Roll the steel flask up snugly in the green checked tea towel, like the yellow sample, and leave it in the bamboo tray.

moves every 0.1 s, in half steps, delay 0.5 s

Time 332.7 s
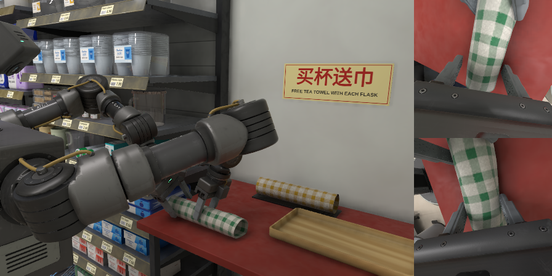C511 R497609484465594504561519577059e518528420 L480608498544586527445549432073e410520515

R496502501
hold
R497500500508500493509e526492469 L500502500497500503500
R500498500521498482500e563482420 L500502500491500508500
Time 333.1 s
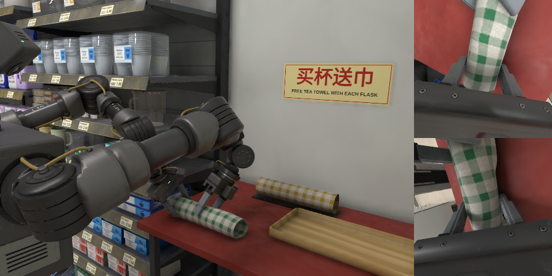C511 R496609484447583481555550567059e504530441 L480609498546584528446552433059e410520514

R503494500539500469500 L502502499486500512500
R505494503553500460500 L502502499482500516500
R504492505563500451500 L500502497480500517500
R501496504569500446500 L499502496480500517500
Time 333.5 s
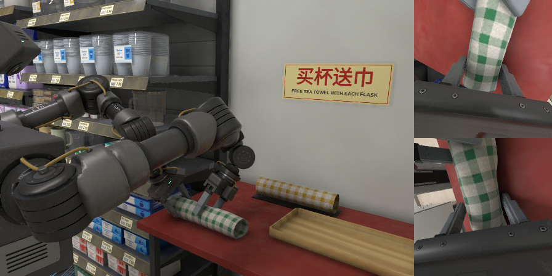C511 R496609483446582481555551566067e505530440 L480609498546584528446552434059e410520515

R498498504574500442497 L497502497483502514500
R497500503568500447500 L499502498488502510500
R497502503556498457500
R500502503533498474474
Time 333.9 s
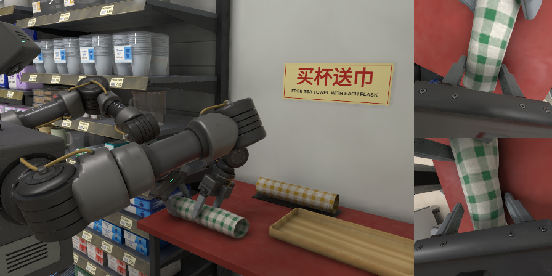C511 R497609483463593500561525575076e517529422 L481609498540589522443543430059e409521516

R501504504514500488500 L500502500500500500510
L500500500500500500509
hold
hold
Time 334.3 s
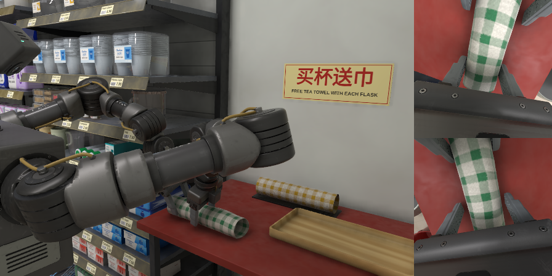C511 R497609484498590544559466573076e526531402 L480609498532594512440530426059e409522518

R501506502496498501500 L501500502500498500508
R500506500482498513500e495484512 L498496501505498496500e498488494
R500508500465500527500 L497492500512500490500
R499510498443500544500 L497492500518500484500
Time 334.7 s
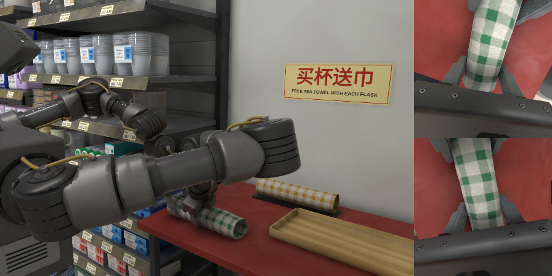C511 R497609484508582557554449566059e528534399 L480609498531594511439529426061e409522518

R498510494428500554500 L497496500521500482497
R496510493422500559500 L501502502520500483500
R496510493425500560500e438494633 L504506502517500486500
R493508492432500553500e417492646 L504506502512500492500
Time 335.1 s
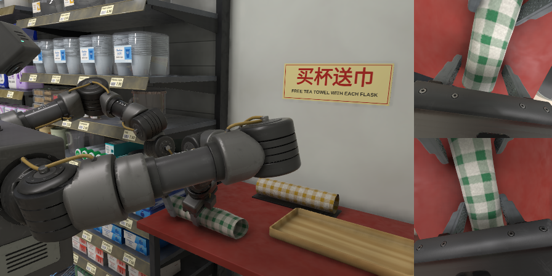C511 R497609485506583555555452568059e528533399 L480609498532594512440530426076e409521517

R495506494441502545500e399500650
R496502498459502530500 L501500502502500499477
R497502503 L501502502
R496502501494500505510
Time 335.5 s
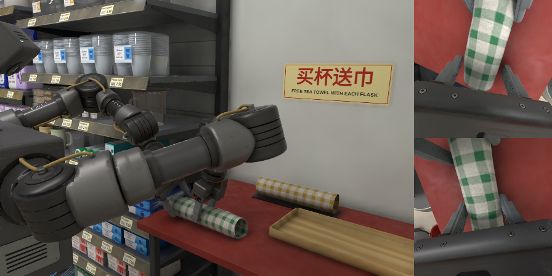C511 R497609484476595518563502578059e523530412 L480608498542588524444546431073e409519515

R496502498498500504509
hold
R496502501
hold
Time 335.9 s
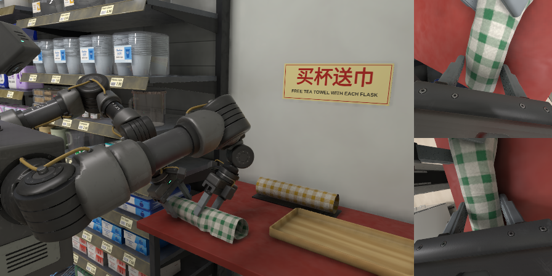C511 R496609484448583483556549567059e506529438 L480609498545585528446551433060e410519514

hold
R498500501508498493509 L501502502498500501500
R501498502524498479500 L500502500494500505500
R504496502544498465500e590486372 L500502500491500508500
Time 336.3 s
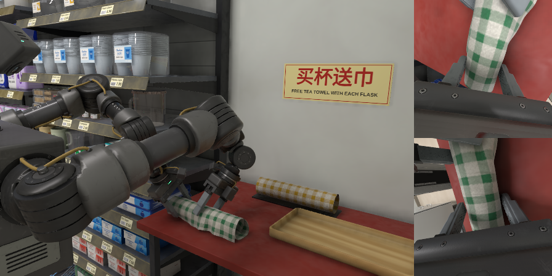C511 R496609483446582481554552566067e504530441 L481609498545585528446551433059e410519514

R505494503557500456500 L502502499488500510500
R503492503565500450500 L502502499488500510500
R500494503571500444500 L499502498488500510500
R498498504574500442497 L499502498489500509500
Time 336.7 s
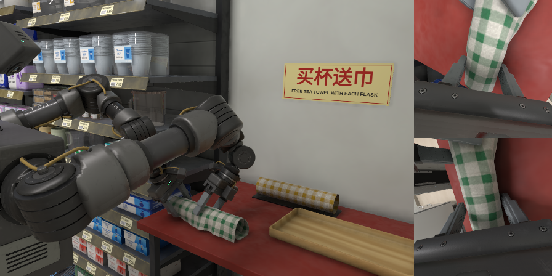C511 R496610483449584483556548568071e509529435 L481609498545585528445551433059e410519514

R498500504565500450500e528518431
R498502504551500461500
R500504503529500478477
L498502501500502500510
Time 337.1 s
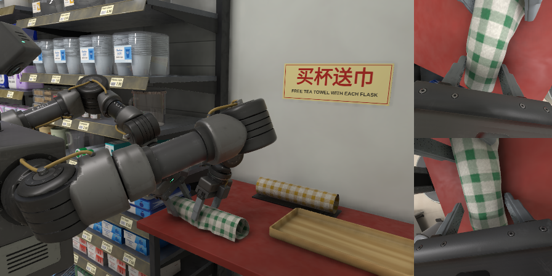C511 R497609484473595512563508578076e521528415 L481609498540589522443543430059e409520516

R500504500502498499500 L498502501500500500509
hold
hold
hold
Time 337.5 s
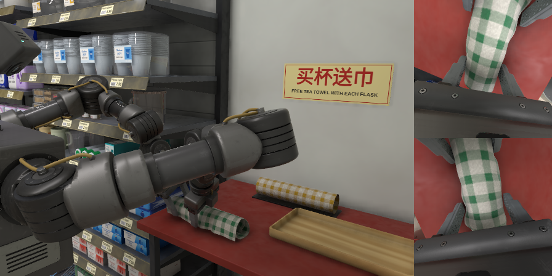C511 R497609484504585552556454569073e527531400 L481609498537591518442538428059e409520516

hold
hold
hold
hold
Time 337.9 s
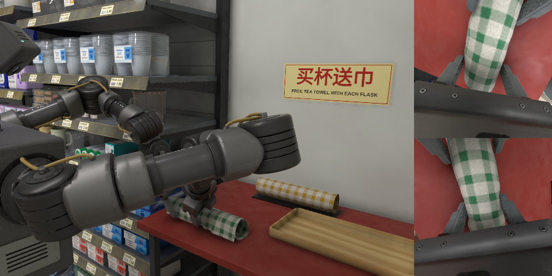C511 R497609485508582557554448566060e528532399 L480609498537591518441538428068e409520516

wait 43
L495484497500500500505
L486466493500500500508
R500496500 L477444488
R500484500 L469432482502500499500
R506464500 L458428470506500495500
R513446497 L450430461509500492500
R534438487 L445434458512500490500
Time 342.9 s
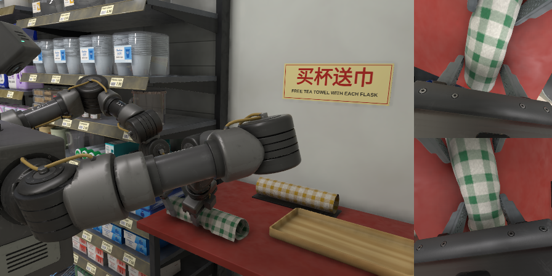C511 R497609485507582557554448566060e528533399 L480607497536591518441538428068e409520516

R557442480e501472443 L447438456512500490500
R587456473498500501500 L456450461512500492500
R608472466497500503500 L467464471509500495500
R624488460495502504500 L481480484
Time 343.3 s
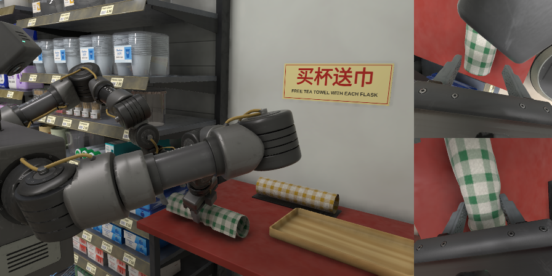C511 R497605485507582557554449567060e527530398 L473594493539590520442541429076e404510516

R628496459494502502500 L495492494502500499500
R628500459494500502500e502508453
R628498459495500504500
R628496459495500504500
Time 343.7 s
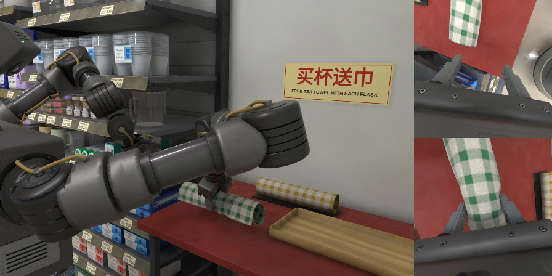C511 R510595480506583556554450568060e528526388 L463583485545585527445550433076e400499510

R625498458494502502500
R628500459494502502500
R626498460496500501500
R626500460496500501500e498490547
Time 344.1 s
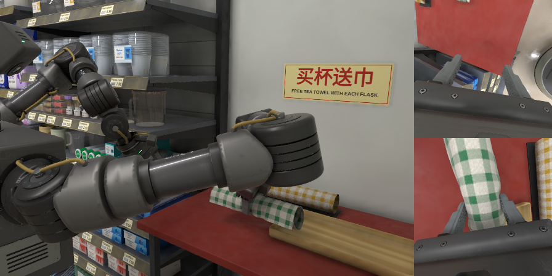C511 R535594472504585553556454569060e529529375 L462581484545584528446552434076e399496508

R621506459494502502500
R609512464
R590518473 L498500501
R565518481499500498500
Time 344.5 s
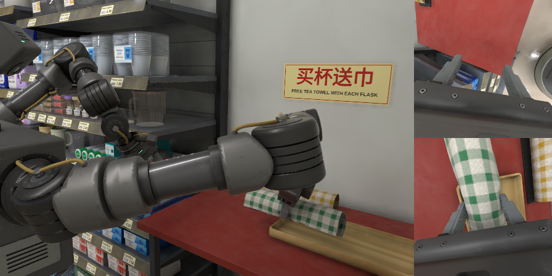C511 R560594464501587550557458571060e530530373 L462581484545584528446552434076e399496508

R541514489
R519508494
hold
hold
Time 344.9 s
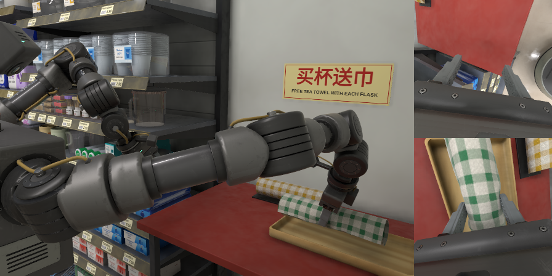C511 R583596456500588548558461572060e529530385 L462581484545584528446552434076e399496508

hold
R498506501
R498514501
R500526500
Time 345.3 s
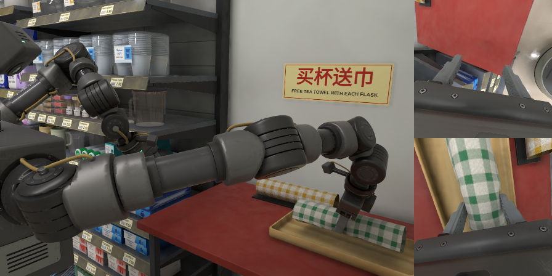C511 R590599454500588547558461572060e528534396 L462581484545584528446551434076e399496508

R500532500
R499532498
R499528498
R500516500
R500510500
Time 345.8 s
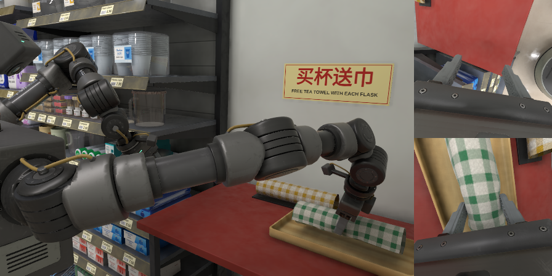C511 R590600454500588547558461572060e529535395 L462581484545584528446551434076e399496508

hold
hold
hold
R500504500498500501516
